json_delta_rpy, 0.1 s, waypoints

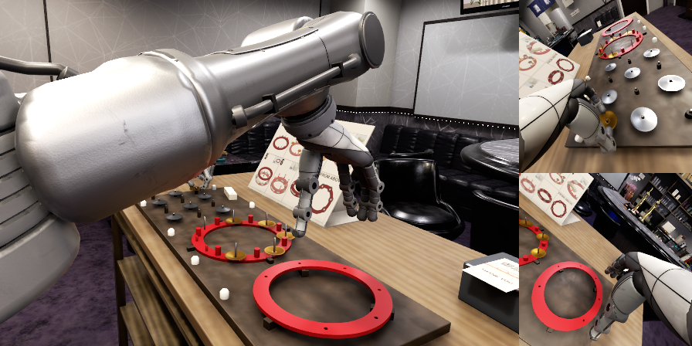R 602 -384 191, 0 0 -100, 98 17 0, 104, tips 9 -10 133, 25 112 135, 7 113 135, -11 113 131. L 635 329 38, -12 -6 -99, -43 90 0, 18, tips 16 -26 122, 18 -74 123, 7 -47 72, -11 -44 63. Camera 283 -794 376, 44 87 -24, 89 -45 3

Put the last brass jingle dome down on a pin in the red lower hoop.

{"right": {"position": {"x": -0.1, "y": -0.6, "z": -0.1}, "rotation": {"roll": 0.1, "pitch": 0.0, "yaw": 0.0}}, "left": {"position": {"x": -0.2, "y": 0.4, "z": 2.4}, "grip": 0.03, "thumb": {"thumb_x": 1.0, "thumb_y": -6.2, "thumb_z": -1.7}, "index": {"index_x": 0.6, "index_y": 4.7, "index_z": -1.4}, "middle": {"middle_x": 0.0, "middle_y": 0.0, "middle_z": -1.6}, "ring": {"ring_x": 0.0, "ring_y": -0.5, "ring_z": -1.6}}}
